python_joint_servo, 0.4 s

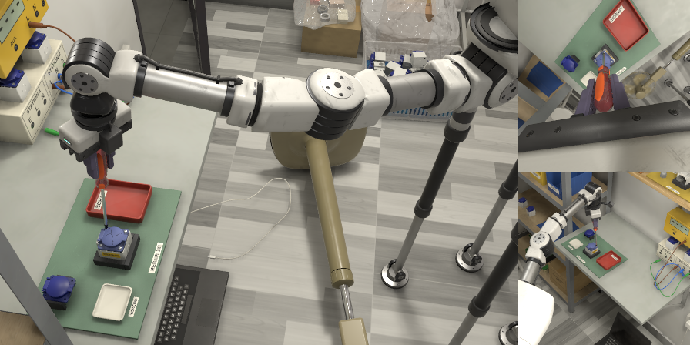R joints -15 101 80 35 -86 -97 -144, 957 -31 255, 14 -1 -99, -82 -56 -11, 22. Torso joints 679. Base. Camera 883 662 1066, -18 -59 -79, -96 29 0
arm.servo_j([-0.265, 1.764, 1.400, 0.604, -1.507, -1.695, -2.508])
arm.gripper.move(0.022)
torso.move(0.679)
base.move(0.000, 0.000, 0.000)

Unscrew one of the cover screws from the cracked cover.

arm.servo_j([-0.249, 1.773, 1.394, 0.571, -1.504, -1.706, -2.468])
arm.gripper.move(0.000)
